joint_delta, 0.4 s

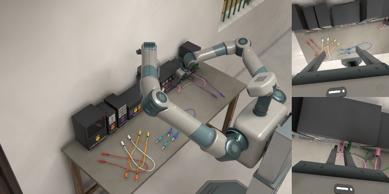R joints 103 37 -111 96 -98 65 -120, 728 -214 75, 34 1 -94, 3 -100 0, 26. L joints 130 30 -110 81 -57 97 -133, 627 200 356, 0 0 -100, 0 -100 0, 128. Torso joints 626. Base. Camera -281 1228 1580, 48 -54 -69, -73 -68 2

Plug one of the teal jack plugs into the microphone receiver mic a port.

R528476518600512500476503 L499500500501499499500500 T501 B500500500
